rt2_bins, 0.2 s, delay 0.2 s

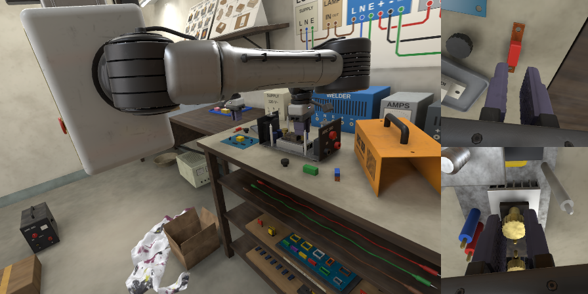R 593 -61 87, 0 0 -100, -98 -21 0, 22. L 612 368 71, 0 0 -100, -6 100 0, 17. Base. Camera -65 -604 395, 46 81 -37, 83 -54 -16

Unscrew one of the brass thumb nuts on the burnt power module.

0 128 128 128 128 128 216 255 128 128 128 128 128 128 210 128 128 128
